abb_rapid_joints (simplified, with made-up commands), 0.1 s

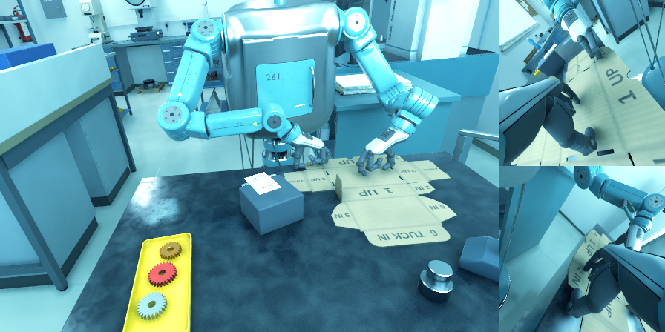R joints 55 29 -82 116 49 -51 -1, 330 34 -2, 1 8 -100, 10 99 8, 26, tips 16 18 106, 16 75 108, 6 43 75. L joints 21 32 -15 109 65 -85 -51, 421 194 6, 1 0 -100, -21 98 -1, 37, tips 15 -12 112, 15 -83 114, 6 -43 75. Torso joints 245. Base. Camera 1129 -250 477, -87 9 -48, 15 99 -8
T_ROB_R: MoveAbsJ [54.7,28.9,-82.2,116.2,48.9,-51.3,-1.4], v10, fine, tool0;
T_ROB_R: g_MoveTo 26.1;
T_ROB_R: Set_thumb [16.3,18.1,106.4];
T_ROB_R: Set_index [16.3,75.2,107.6];
T_ROB_R: Set_middle [6.1,43.4,74.7];
T_ROB_L: MoveAbsJ [20.9,32.0,-14.8,109.5,64.9,-85.1,-50.7], v10, fine, tool0;
T_ROB_L: g_MoveTo 36.6;
T_ROB_L: Set_thumb [14.7,-11.6,112.5];
T_ROB_L: Set_index [15.0,-83.0,114.0];
T_ROB_L: Set_middle [6.1,-43.3,74.5];
Set_torso [245.3];
Set_base [0.0,0.0,0.0];

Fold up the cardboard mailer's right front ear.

T_ROB_R: MoveAbsJ [54.9,28.5,-82.1,115.9,49.3,-51.4,-1.4], v20, fine, tool0;
T_ROB_R: Set_thumb [16.3,18.1,106.7];
T_ROB_R: Set_index [16.1,74.9,107.8];
T_ROB_R: Set_middle [6.1,43.4,74.8];
T_ROB_L: MoveAbsJ [21.0,31.5,-15.9,108.0,63.3,-84.7,-50.9], v60, fine, tool0;
T_ROB_L: g_MoveTo 40.2;
T_ROB_L: Set_thumb [14.0,-13.2,112.7];
T_ROB_L: Set_index [13.1,-91.6,116.2];
T_ROB_L: Set_middle [6.3,-43.9,74.8];
Set_torso [244.3];
Set_base [0.0,0.1,0.0];
